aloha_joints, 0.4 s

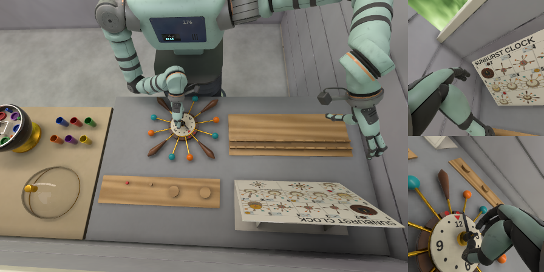R joints 27 7 -51 127 44 -152 120, 356 -18 805, 0 0 -100, 99 -13 0, 13, tips 14 21 90, 14 58 91, 6 37 62. L joints 138 98 -120 97 -124 86 -144, 530 478 1101, 0 0 -100, -80 -61 0, 81, tips 13 28 92, 18 -107 92, 4 -108 93. Torso joints 199. Base. Camera 731 146 1619, -35 -7 -93, -4 100 -6
[2.412, 1.708, -2.087, 1.685, -2.162, 1.501, -2.514, 1.00, 0.013, 0.028, 0.092, 0.018, -0.107, 0.092, 0.004, -0.108, 0.093, 0.465, 0.118, -0.895, 2.214, 0.772, -2.658, 2.101, 0.17, 0.014, 0.021, 0.090, 0.014, 0.058, 0.091, 0.006, 0.037, 0.062, 0.199, 0.000, 0.000, 0.000]

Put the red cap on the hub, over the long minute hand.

[2.411, 1.708, -2.087, 1.685, -2.162, 1.499, -2.513, 1.00, 0.013, 0.029, 0.092, 0.018, -0.107, 0.092, 0.004, -0.108, 0.093, 0.555, 0.231, -0.889, 2.302, 0.921, -2.556, 1.946, 0.16, 0.014, 0.021, 0.090, 0.014, 0.057, 0.091, 0.006, 0.037, 0.061, 0.199, 0.000, 0.000, 0.000]
